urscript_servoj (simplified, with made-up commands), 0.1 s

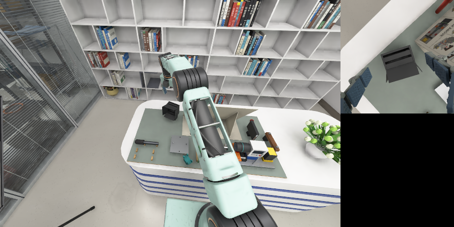R joints -22 61 -4 47 -8 63 50, 724 206 228, 22 -11 -97, -46 -89 0, 113. Torso joints 384. Base. Camera 0 144 787, 69 7 -72, 11 -99 0
servoj([-0.3875, 1.0589, -0.0737, 0.8138, -0.1331, 1.1041, 0.8803])
rq_move(46)
set_torso([0.384])
set_base([0.000, 0.000, 0.0000])

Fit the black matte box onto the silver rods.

servoj([-0.3911, 1.0960, -0.0703, 0.8508, -0.1453, 1.0161, 0.8509])
